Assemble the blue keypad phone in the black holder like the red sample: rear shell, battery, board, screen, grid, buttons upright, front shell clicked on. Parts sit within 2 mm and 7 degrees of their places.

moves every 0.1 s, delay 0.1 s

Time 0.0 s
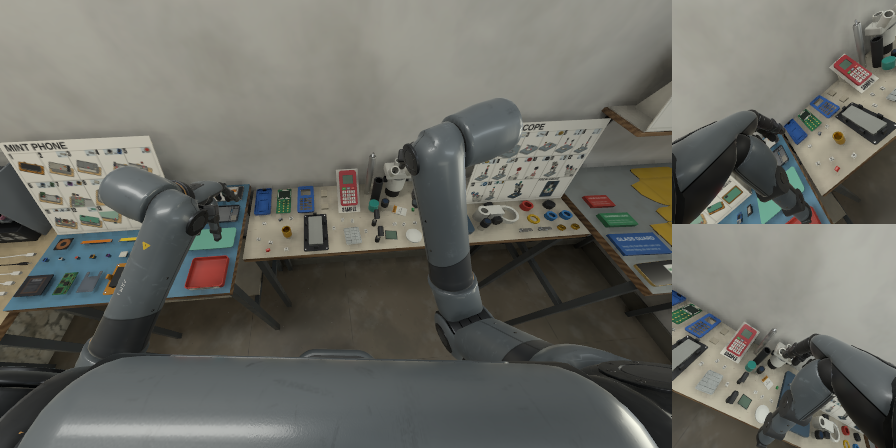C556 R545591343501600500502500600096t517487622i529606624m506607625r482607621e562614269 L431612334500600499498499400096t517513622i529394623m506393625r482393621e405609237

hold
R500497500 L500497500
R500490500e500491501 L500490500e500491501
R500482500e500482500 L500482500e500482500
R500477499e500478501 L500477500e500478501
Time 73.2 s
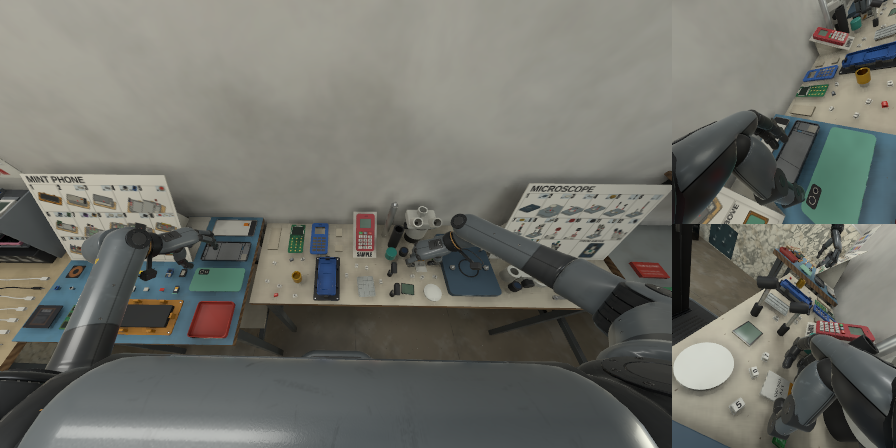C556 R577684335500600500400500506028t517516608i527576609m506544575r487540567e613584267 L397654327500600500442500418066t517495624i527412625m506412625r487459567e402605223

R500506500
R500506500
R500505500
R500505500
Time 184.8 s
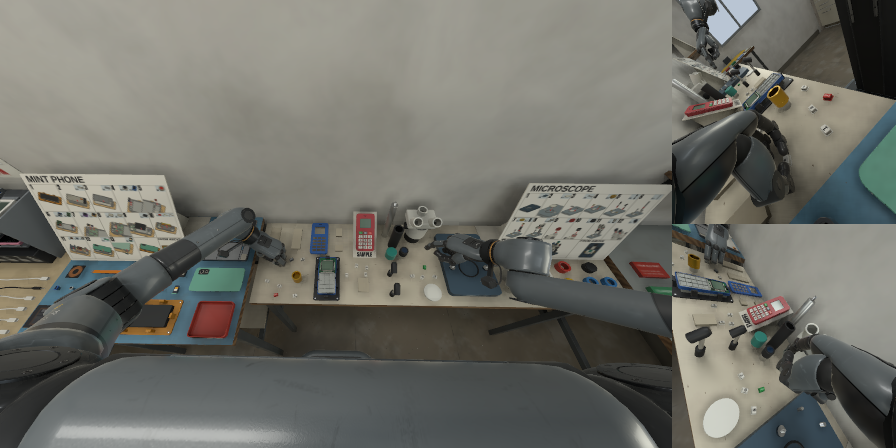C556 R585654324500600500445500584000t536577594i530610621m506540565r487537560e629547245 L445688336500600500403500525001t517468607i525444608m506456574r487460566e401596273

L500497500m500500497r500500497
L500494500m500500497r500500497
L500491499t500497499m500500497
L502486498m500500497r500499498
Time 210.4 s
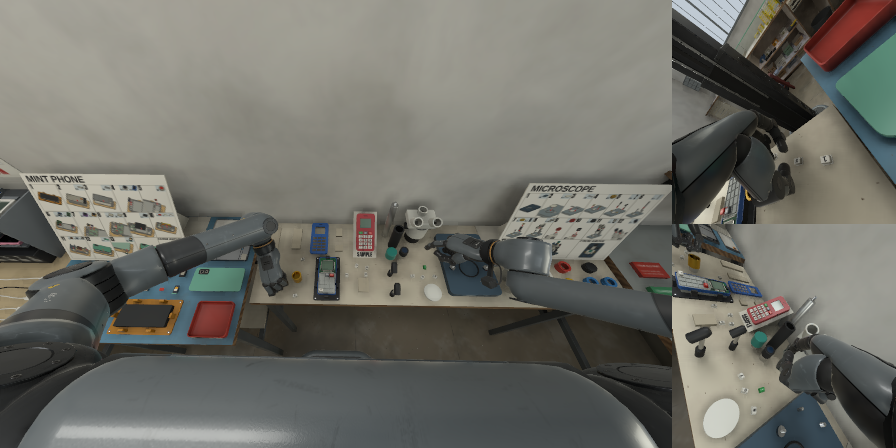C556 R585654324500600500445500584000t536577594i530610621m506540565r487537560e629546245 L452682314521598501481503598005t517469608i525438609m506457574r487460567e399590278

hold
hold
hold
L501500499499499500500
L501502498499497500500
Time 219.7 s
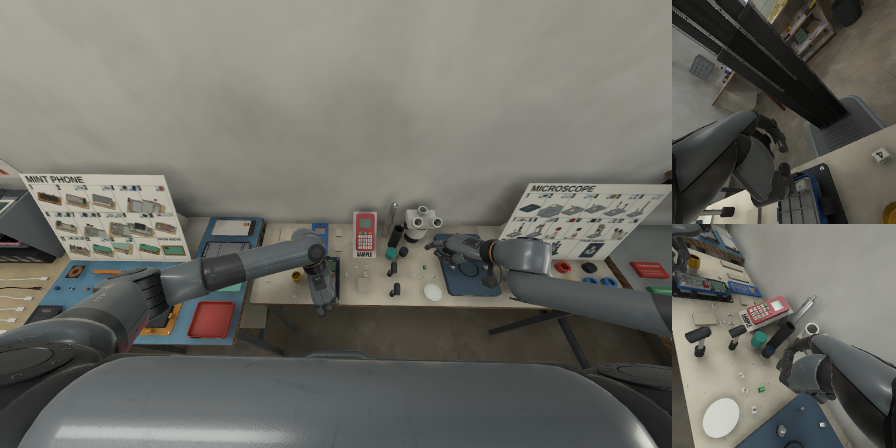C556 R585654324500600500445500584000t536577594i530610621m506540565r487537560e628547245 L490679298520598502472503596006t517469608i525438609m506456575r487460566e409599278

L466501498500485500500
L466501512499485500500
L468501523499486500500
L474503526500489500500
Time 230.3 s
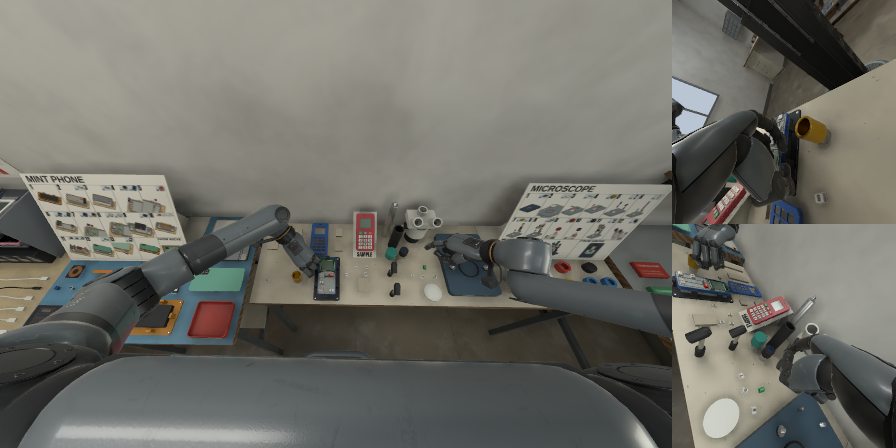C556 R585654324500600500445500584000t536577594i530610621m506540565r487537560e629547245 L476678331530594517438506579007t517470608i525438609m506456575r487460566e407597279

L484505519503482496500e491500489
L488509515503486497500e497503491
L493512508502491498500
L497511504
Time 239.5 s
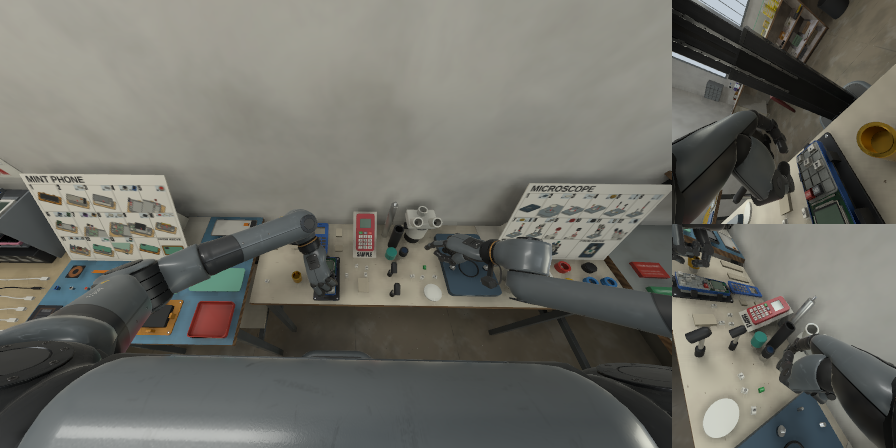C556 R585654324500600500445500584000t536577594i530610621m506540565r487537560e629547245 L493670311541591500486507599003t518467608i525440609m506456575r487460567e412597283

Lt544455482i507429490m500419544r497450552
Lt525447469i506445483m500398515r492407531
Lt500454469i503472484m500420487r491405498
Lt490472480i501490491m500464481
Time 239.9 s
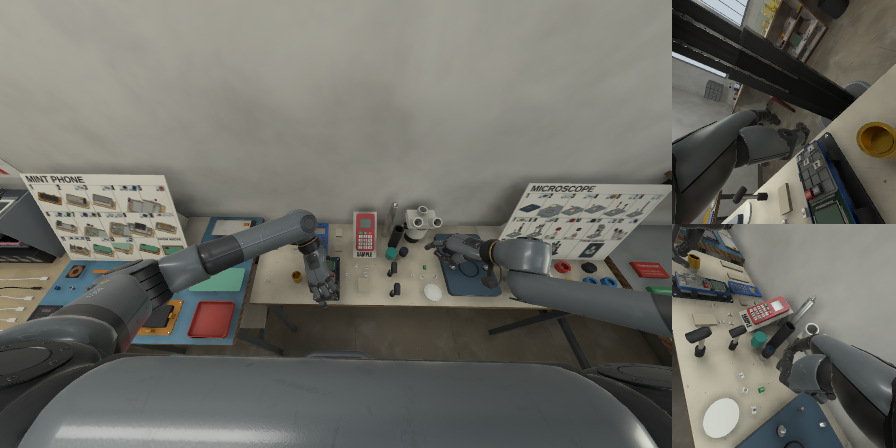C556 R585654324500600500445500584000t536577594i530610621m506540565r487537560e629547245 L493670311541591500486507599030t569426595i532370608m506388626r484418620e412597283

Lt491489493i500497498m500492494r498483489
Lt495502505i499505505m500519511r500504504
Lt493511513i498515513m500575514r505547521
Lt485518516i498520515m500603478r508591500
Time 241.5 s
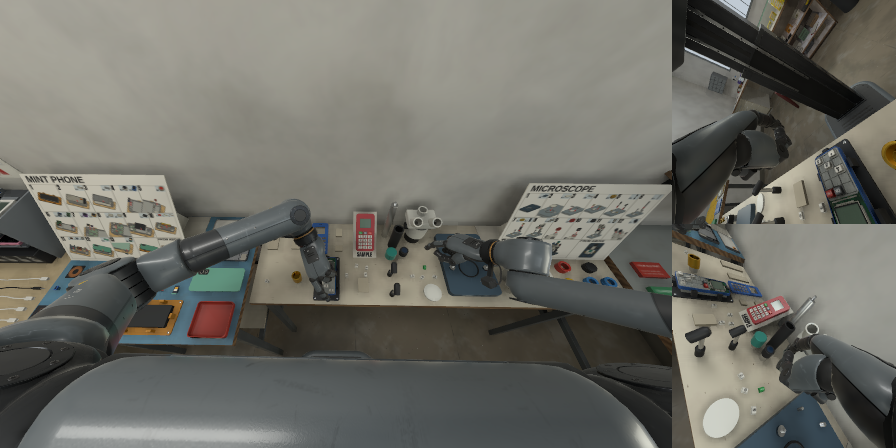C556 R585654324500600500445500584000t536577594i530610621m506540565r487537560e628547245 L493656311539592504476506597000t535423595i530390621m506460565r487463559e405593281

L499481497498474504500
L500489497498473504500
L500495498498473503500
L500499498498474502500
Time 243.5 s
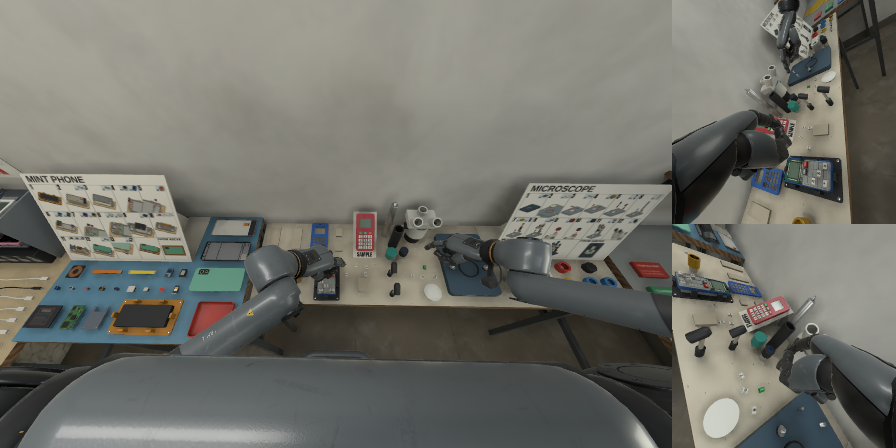C556 R585654324500600500445500584000t536577594i530610621m506540565r487537560e629547245 L491646308496600507422502437000t535423595i530390621m506460565r487463559e408611232

L498518499497474497500
L498529499497475497500
L499541499498477498500
L499545499499483499500
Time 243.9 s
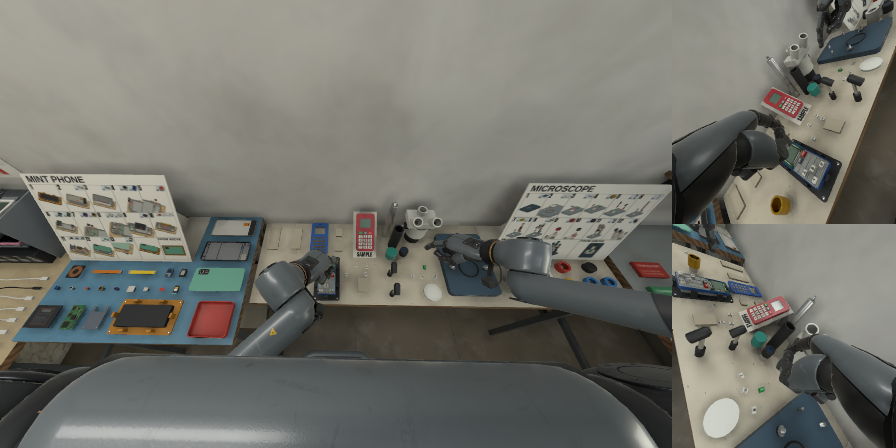C556 R585654324500600500445500584000t536577594i530610621m506540565r487537560e629547245 L490654308499600501453501412000t535423595i530390621m506460565r487463559e420614220

L500542499499491499500
L500533500500496499500
L499523500
L500513499500500500500
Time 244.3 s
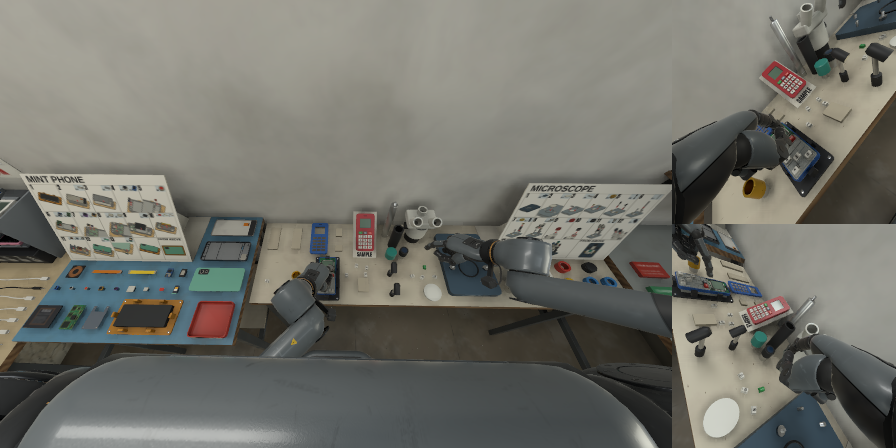C556 R585654324500600500445500584000t536577594i530610621m506540565r487537560e628547245 L490671307501600500469500405000t535423595i530390621m506460565r487463559e428615214

hold
hold
L500500500
hold
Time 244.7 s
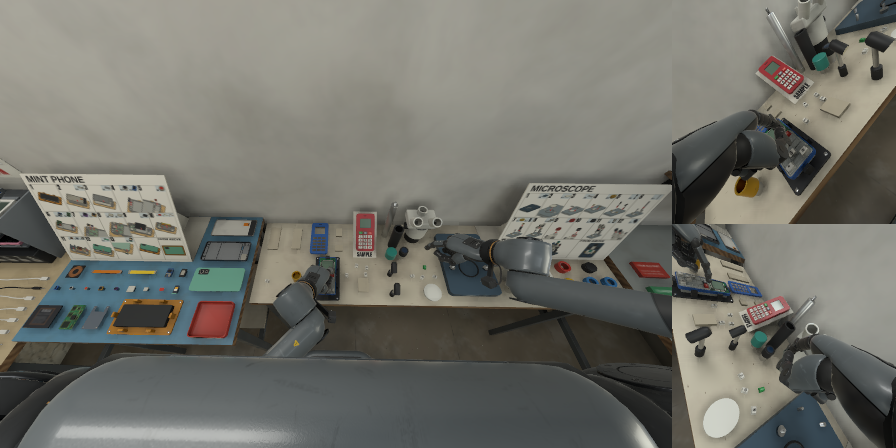C556 R585654324500600500445500584000t536577594i530610621m506540565r487537560e629547245 L490674307501600500469500405000t535423595i530390621m506460565r487463559e428615214

L499501500
L498503500
L498505500
L499506500
L500505500
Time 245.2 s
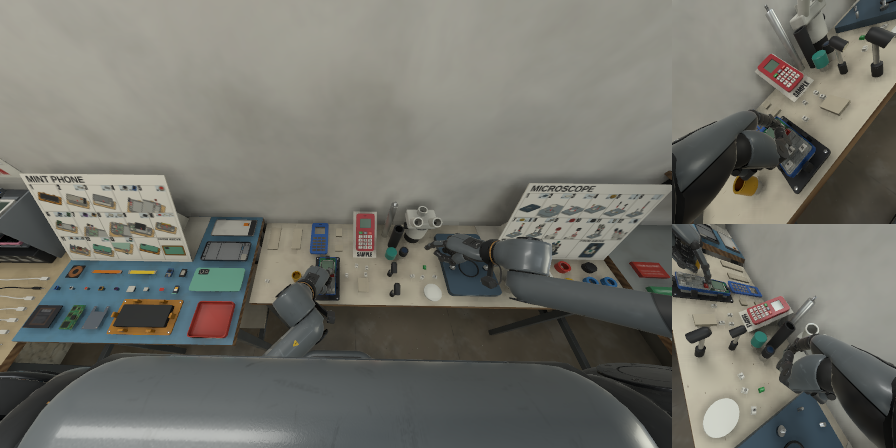C556 R585654324500600500445500584000t536577594i530610621m506540565r487537560e629547245 L489676307501600499469500405000t535423595i530390621m506460565r487463559e428615214

L500505500
L500506500
L500500500
Li500501500
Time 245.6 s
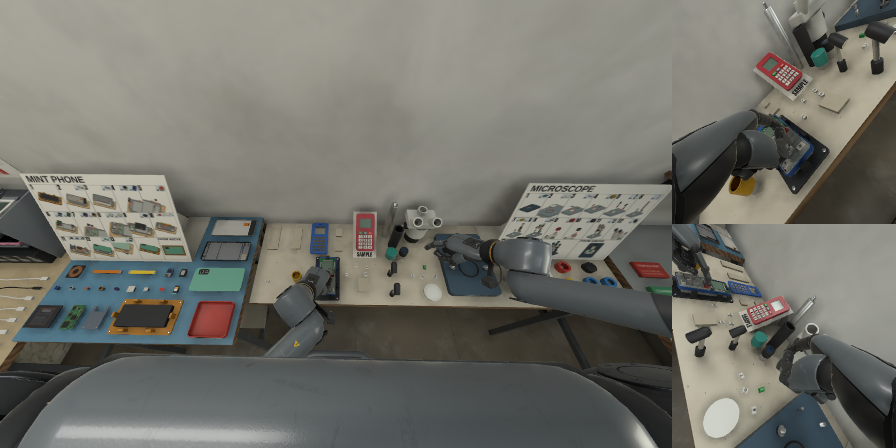C556 R585654324500600500445500584000t536577594i530610621m506540565r487537560e629547245 L489678307501600500469500405000t535423595i530389620m506460565r487463559e428615214

hold
hold
hold
Li500501501
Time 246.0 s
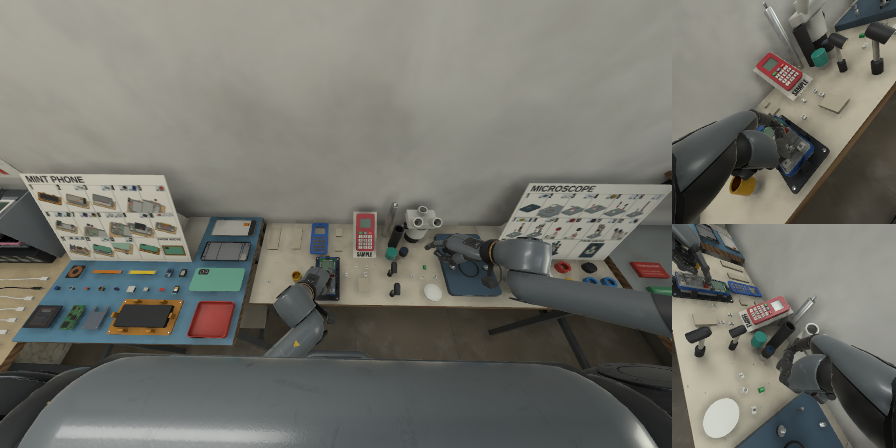C556 R585654324500600500445500584000t536577594i530610621m506540565r487537560e629547245 L489677307501600500469500405000t535423595i530389620m506460565r487463559e428615214

hold
hold
L500500502500500501500
L500500503
L498501501
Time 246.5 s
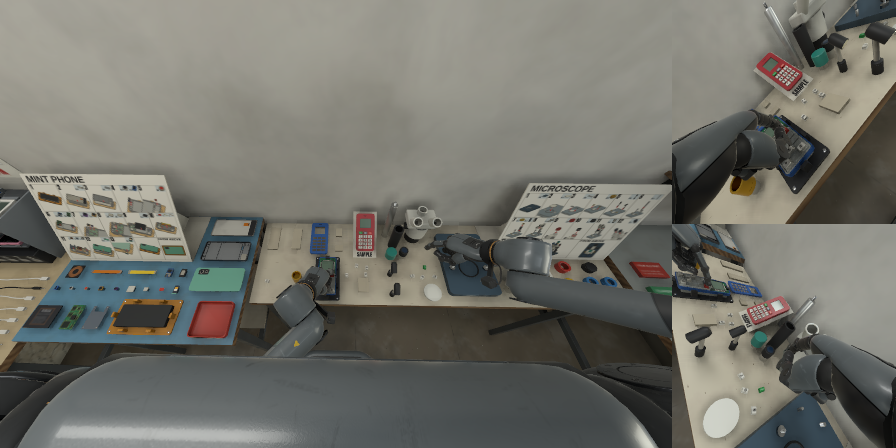C556 R585654324500600500445500584000t536577594i530610621m506540565r487537560e629547245 L489677308500600500469500405000t535423595i530390621m506460565r487463559e429615215

L497501499
L498501497
L499501496i500501500
L502501497
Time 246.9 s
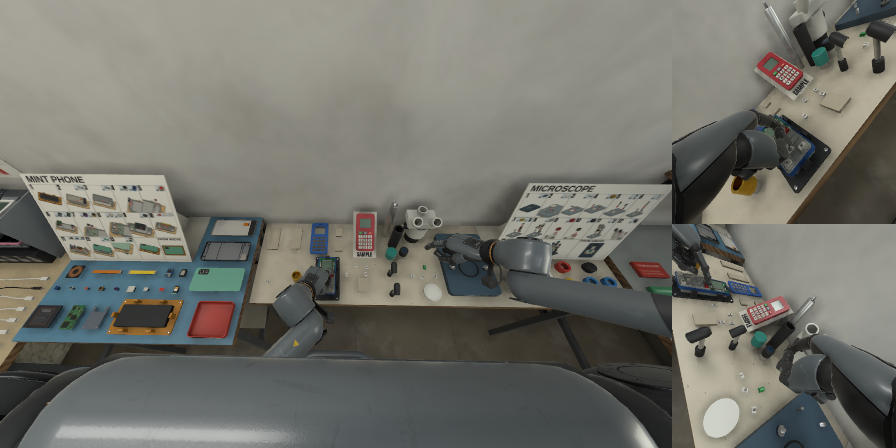C556 R585654324500600500445500584000t536577594i530610621m506540565r487537560e629547245 L489677307500600500469500405000t535423595i530389621m506460565r487463559e428615214

L504501499
L504500501i500502500
L502500503
L500501503
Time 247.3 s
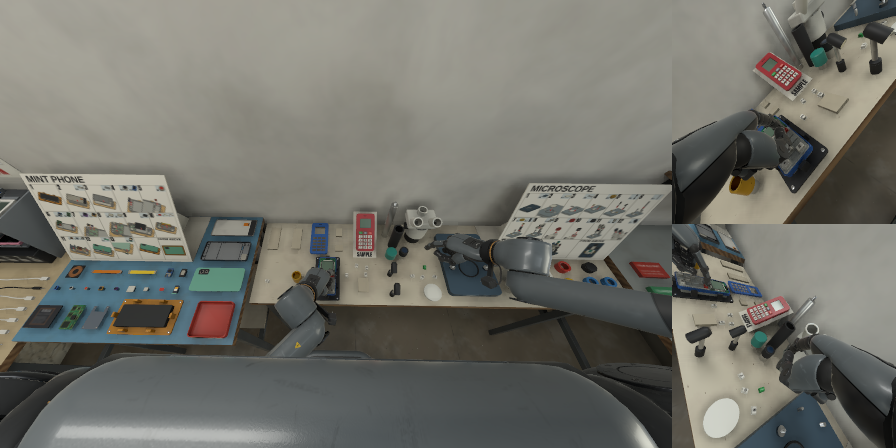C556 R585654324500600500445500584000t536577594i530610621m506540565r487537560e629547245 L490677307500600500469500405000t535423595i530390620m506460565r487463559e429615214

L498501503i500502501
L497501501i500500501
L498501498
hold
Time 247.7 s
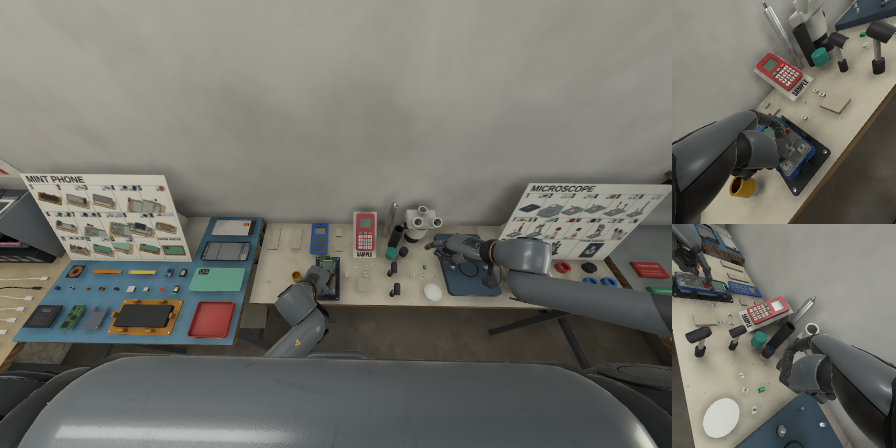C556 R585654324500600500445500584000t536577594i530610621m506540565r487537560e629547245 L490677308500600500469500405000t535423595i529391620m506460565r487463559e429615215

hold
hold
L500496500500500500500
L500491499i500502500
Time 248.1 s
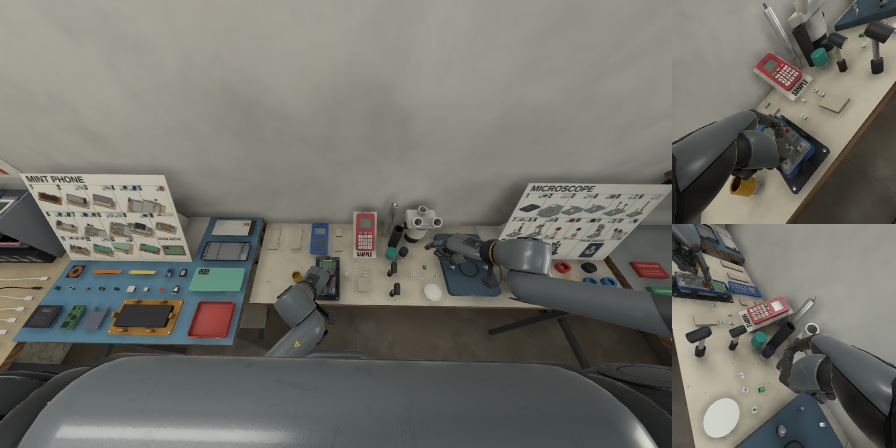C556 R585654324500600500445500584000t536577594i530610621m506540565r487537560e629547245 L489677307500600500469500405000t535423595i530389621m506460565r487463559e429615214

L500492499
L500495500i500499500
L500496500
L500497500i500499500
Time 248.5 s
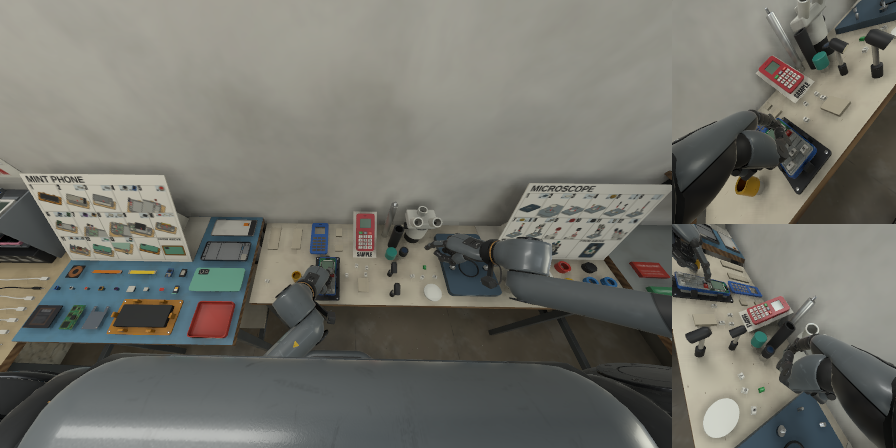C556 R585654324500600500445500584000t536577594i530610621m506540565r487537560e629547245 L489674307500600500468500405000t535423595i529391621m506460565r487463559e428615214

L500498500
hold
hold
hold
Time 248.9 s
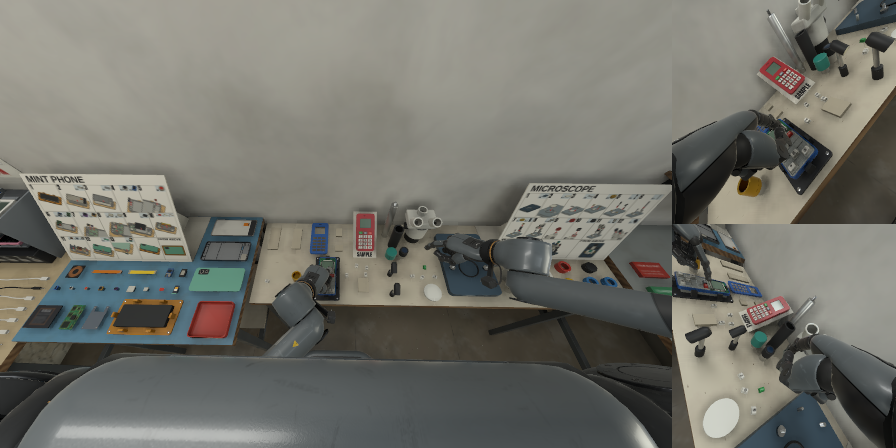C556 R585654324500600500445500584000t536577594i530610621m506540565r487537560e629547245 L489674307500600500469500405000t535423595i530390621m506460565r487463559e428615214

Rt500498502
Rt499484515i500498501m500500502
Rt493453530i500497502m500501505r500501502
Rt486426528i500496503m500502507r500502504
Rt485428514i500496502m500501506r500502506
Rt487450500m500503506
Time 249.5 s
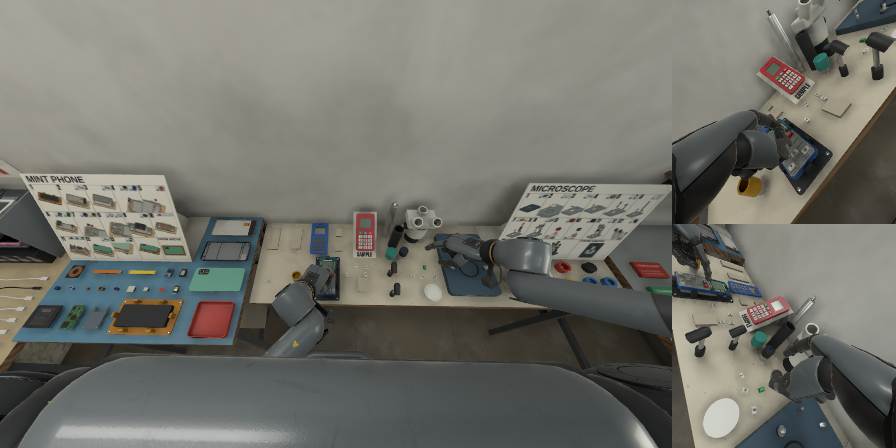C556 R585654324500600500445500584019t530539623i529608622m506541569r487538561e629547245 L489673307500600500469500405000t535423595i530390621m506460565r487463559e428615214

Rt493474495r500501503
Rt496489497
hold
Rt499506501i499494501
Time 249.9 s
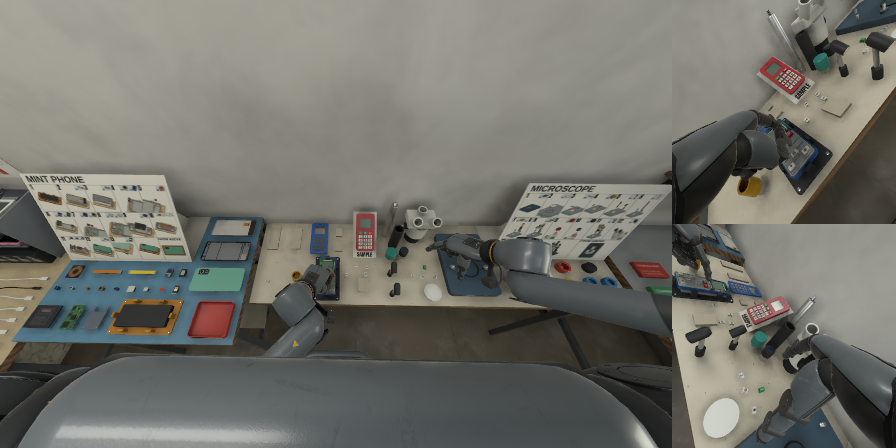C556 R585654324500600500445500584070t518488622i529605623m506544575r487540566e629547245 L489673307500600500469500405000t535423595i530390621m506460565r487463559e428615214

R499504501500497500500t500511502i499487502 L498493500
R498508503500494500500t500511501i499483497 L495485501
R497513506500491500500t500511499i499486494 L484482504500502500500
R497518507500488500500t500510494i499488488 L471482506499503500500
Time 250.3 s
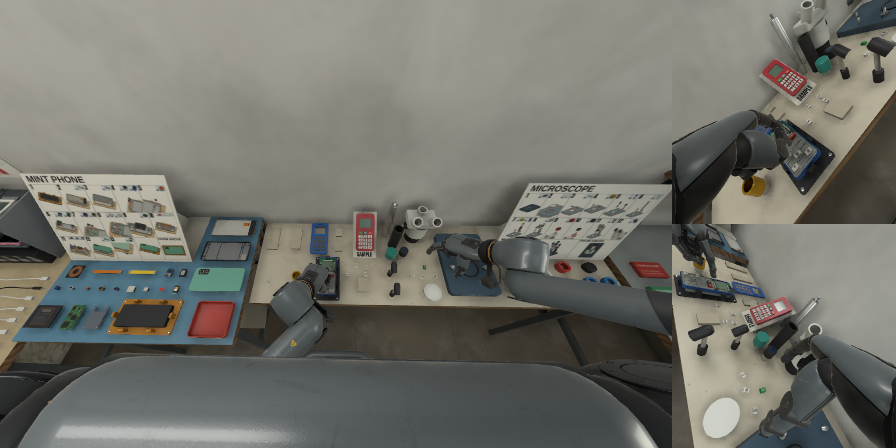C556 R584656325500600500442499581055t517497624i528593625m506544575r487540566e628547248 L488670308500600500469501405000t535423595i530390621m506460565r487463559e427615214

R496521508500485500500t500512487i499489487 L460485509499504500500
R496522509500483499500t500512486i499489491 L454489510500504500500
R497522509500483499500t500510489i499490496 L453491511500504500500
R497523508500483500500t500511495i499491499 L453492510500505500500
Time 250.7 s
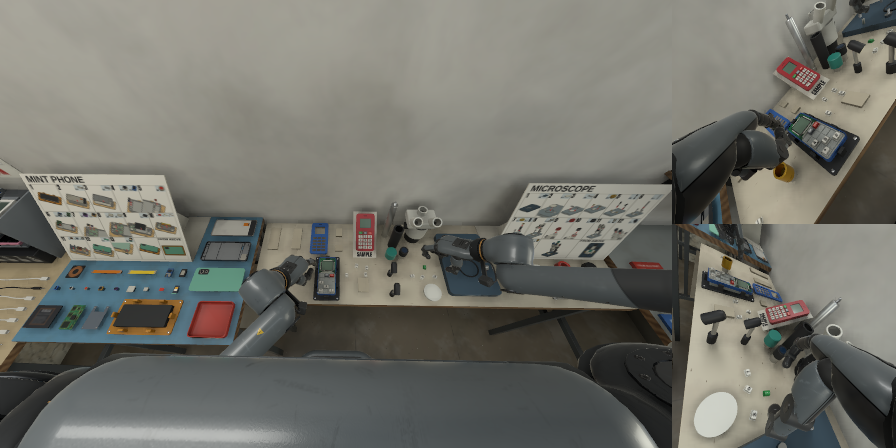C556 R583664328500600500426499567032t517512613i527576610m506544575r487540566e625549262 L472664311500600500464500407000t535423595i530390621m506460565r487463559e414610214

R497524507500483500500t500510498i499489499 L453493510500505500500
R496524508500483500500t500512499i500495499 L453493510500504501500
R496521508500485500500i500495500 L453493511500504501500
R497518506500488499500t500506500 L453494511500504500500e464465510
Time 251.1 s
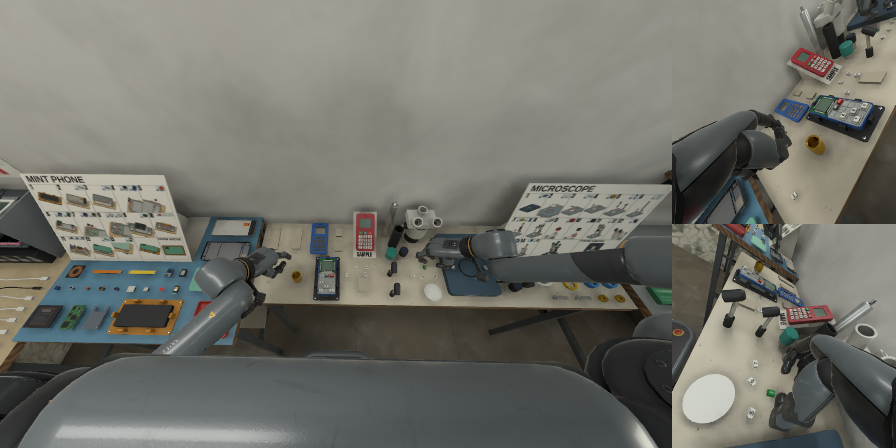C556 R581675332500600500411500545014t517524608i526565609m506544575r487540566e619555276 L451661315500600500457500410000t535423595i530390621m506460565r487463559e398600217

R498515503500493499500t500497499i499495498m500500499 L452494510500505500500e466461512
R499512501500497500500t500495500i500499500m500499500 L453493509500505500500
R500507500t500501500m500499500 L453493509500504500500
Rt500503500m500500501 L453494510500504500500
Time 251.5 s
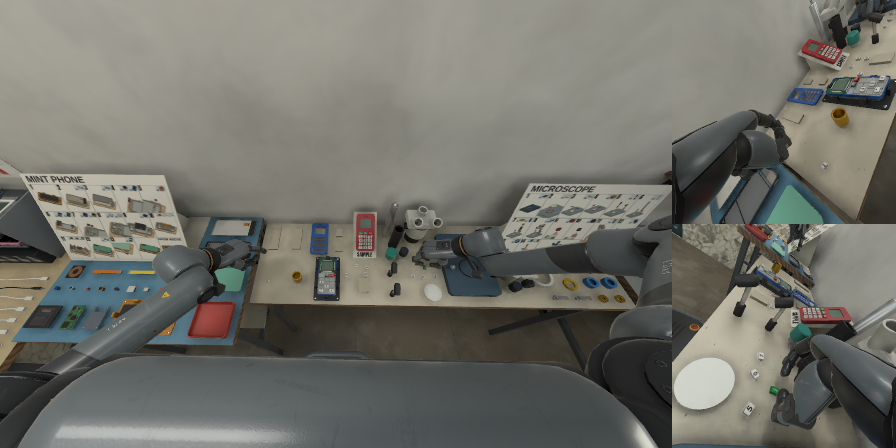C556 R580681333500600500406500534009t517528607i525561608m506544575r487540566e614560282 L433658319500600500451500413000t535423595i530390621m506460565r487463559e383583222

R500500500t500504500 L453494511500505500500
Rt501504498i500495498m500500499 L454493511499504500500
Rt501511495i499488494m500500497r500500498 L458494509499503500500
Rt500499500i500499500m500500499r500501500 L466495507500503500500
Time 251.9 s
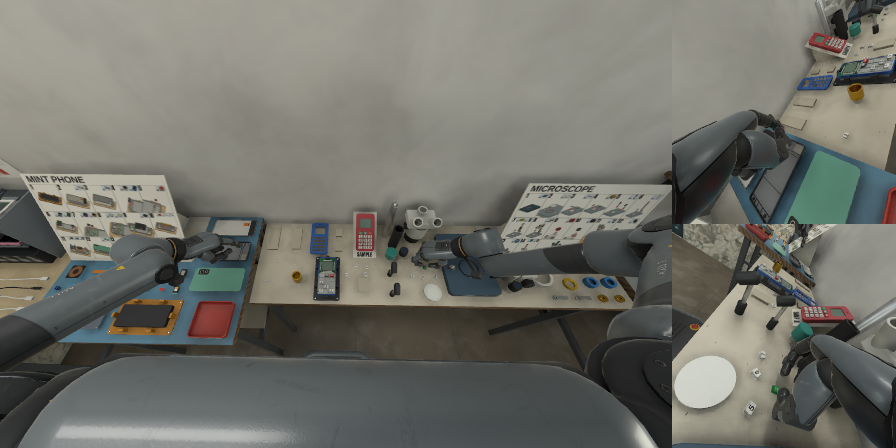C556 R580682334500600500406500533007t518530607i525562609m506544575r487540566e614561282 L409655325500600500445500416000t535423595i530390621m506460565r487463559e374564231

Rt499498502i500505502m500500501r500500501 L476496505500502500500
L486497503
R500500500 L493499501500501500500
hold
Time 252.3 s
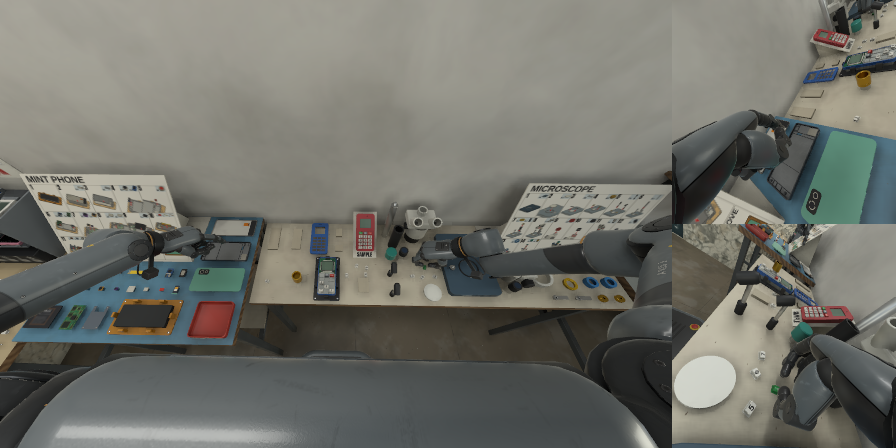C556 R580682334500600500406500534005t517531607i525561608m506544575r487540567e614561282 L398653327500600500443500418000t535423595i530390621m506460565r487463559e373558234

hold
hold
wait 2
R500502501500501500500
R501504503500503500500
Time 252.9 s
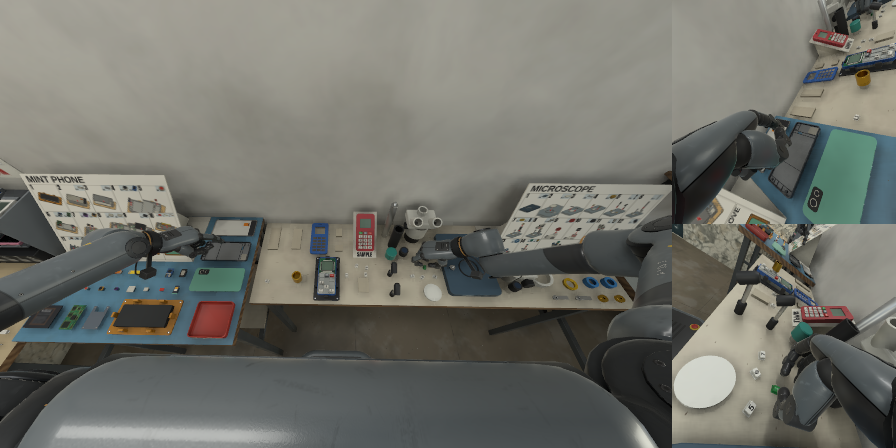C556 R580683334500600500406500534006t517530608i525562609m506544575r487540567e614561282 L397653327500600500442500419000t535423595i530390621m506460565r487463559e373558234

R501505502500504500500
R500505501
R500505500
R500505500
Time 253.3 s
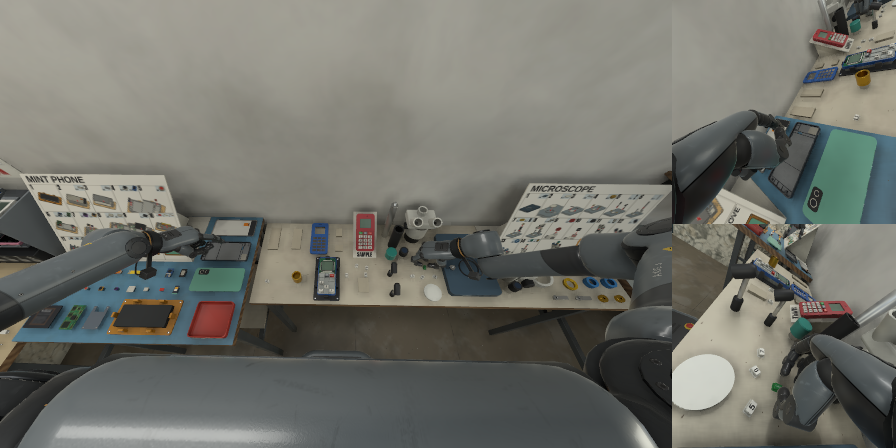C556 R580684334500600500407500537006t517530608i525562609m506544575r487540567e613563282 L397653327500600500442500419000t535423595i530390621m506460565r487463559e373558234

R500506500
R500506500
R500505500
R500505500
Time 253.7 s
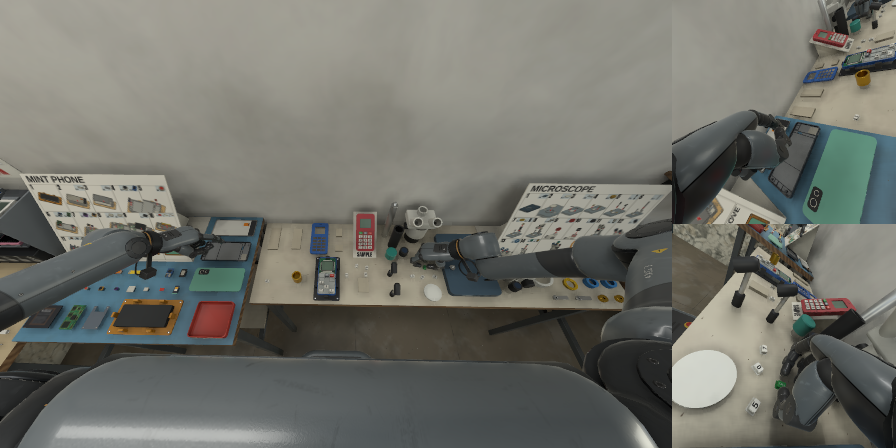C556 R580687334500600500407500537006t517530608i525562609m506544575r487540567e613565282 L397653327500600500442500419000t535423595i530390621m506460565r487463559e373558234

R500499500
hold
hold
hold
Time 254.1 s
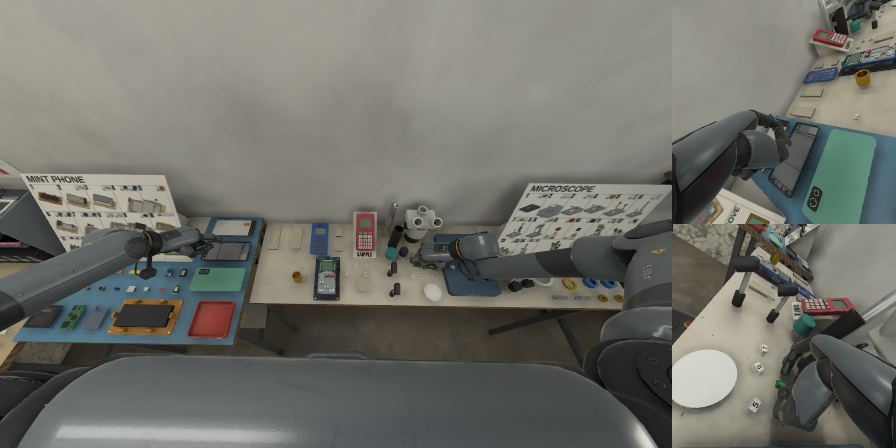C556 R580687335500600500407500537006t517530608i525563609m506544575r487540567e613565282 L398653327500600500442500419000t535423595i530390621m506460565r487463559e373558234

hold
hold
R500499500
R500498500
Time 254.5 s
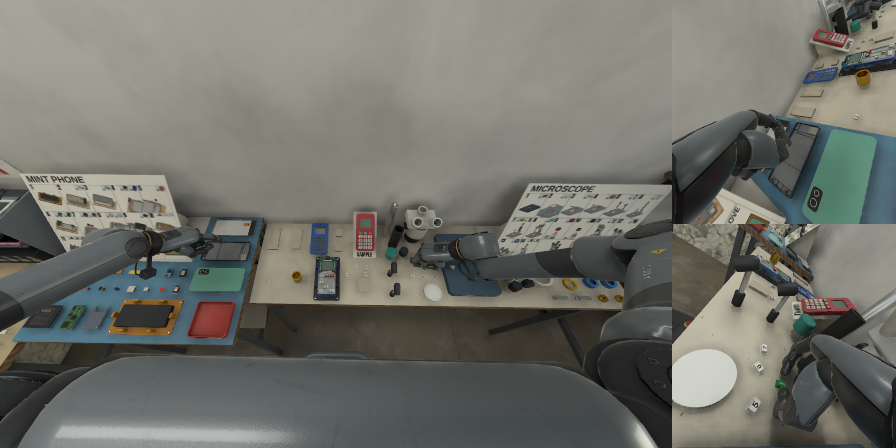C556 R580687335500600500407500537006t517530608i525563609m506544575r487540567e613565282 L398653327500600500442500419000t535423595i530390621m506460565r487463559e373558234

R500498500
hold
hold
Rt500505500i500497500
Rt500507500i499495500
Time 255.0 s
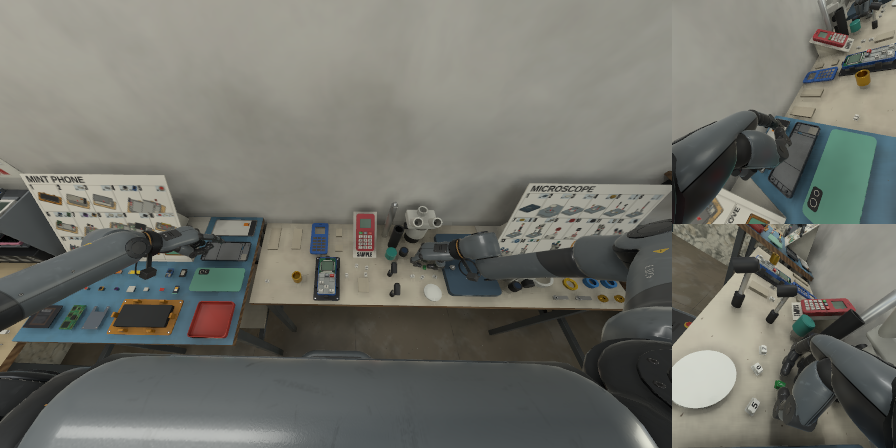C556 R580687335500600500407500537006t517530608i525563609m506544575r487540567e613565282 L397653327500600500442500419000t535423595i530390621m506460565r487463559e373558234

hold
Ri499495500
Rt500502500i499495500
Rt500499500i500497500
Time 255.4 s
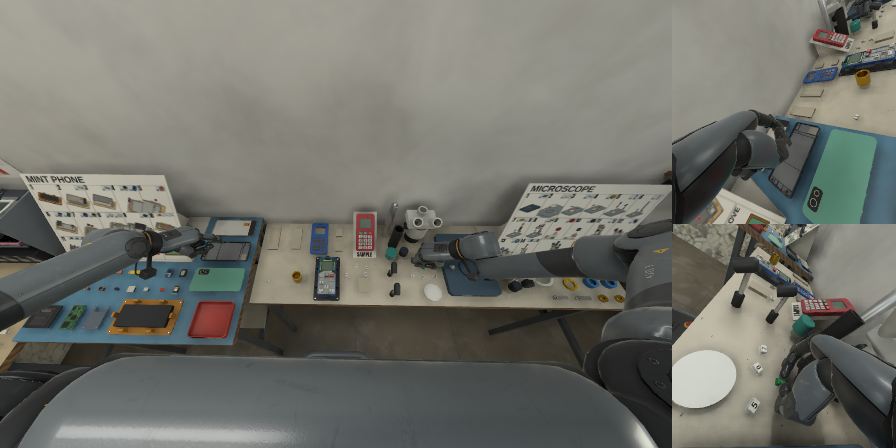C556 R580687335500600500407500537000t517537608i525558609m506544575r487540567e613565282 L397653327500600500442500419000t535423595i530390621m506460565r487463559e373558234

Rt501500499i500499499m500500499r500500499
Rt501501498i500499498m500500497r500500497
R500500500t501504498i500497498
Rm500500497r500500497
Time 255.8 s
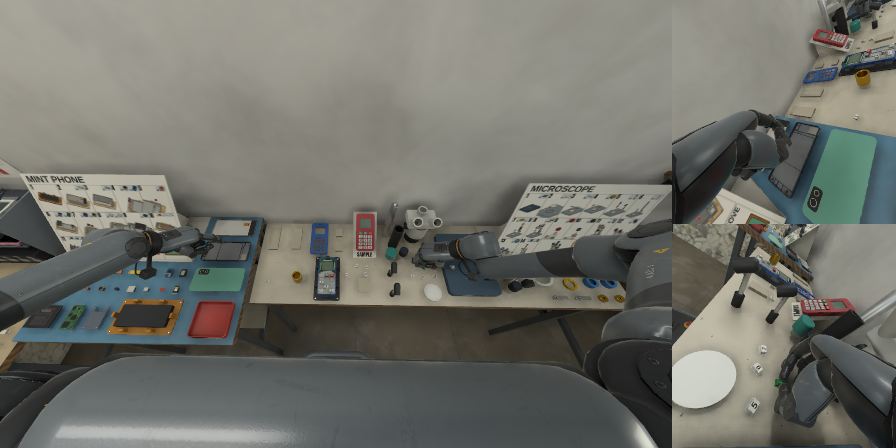C556 R580687335500600500407500537000t517536608i525556609m506544574r487540566e613565282 L397653327500600500442500419000t535423595i530390621m506460565r487463559e373558234

Rm500500497r500500497
Rm500500497r500500497
Rm500500497
Rt500503499m500500497r500501498
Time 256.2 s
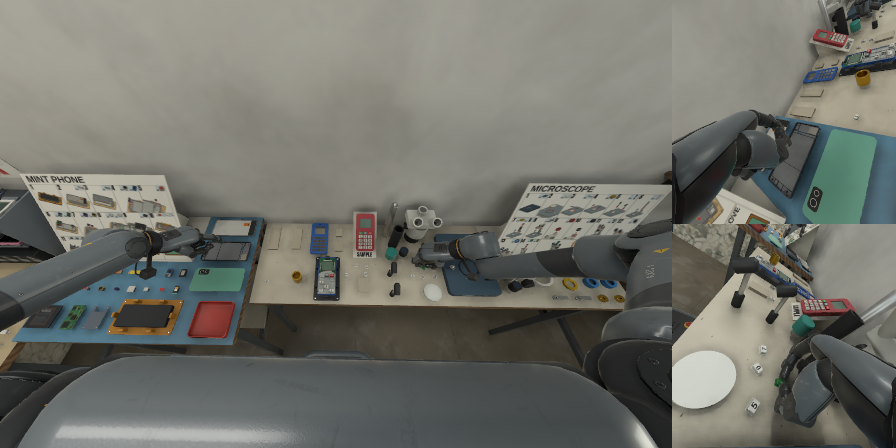C556 R580686335500600500407500537000t518536607i525556609m506544570r487540563e613565282 L398653327500600500442500419000t535423595i530390621m506460565r487463559e373558234

R500499500
R500498500
R500496500
R500495500
